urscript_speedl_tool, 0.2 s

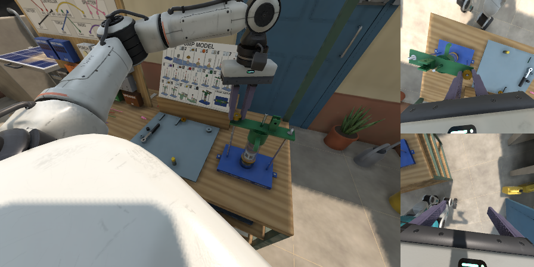R 459 182 -159, 0 100 0, 71 0 -70, 128. L 122 291 371, 0 100 0, -100 0 -5, 28. Base. Head 45 46. Camera 550, 0 71 70, 100 0 0

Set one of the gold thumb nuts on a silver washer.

speedl(in_tool([0.000, 0.000, 0.000, 0.00, 0.00, 0.00]), a=5) # right
rq_move(0) # right
speedl(in_tool([0.000, 0.003, 0.003, 0.00, 0.00, 1.96]), a=5) # left
rq_move(255) # left
set_base([0.000, 0.000, 0.00])
set_head([0.00, 0.00])
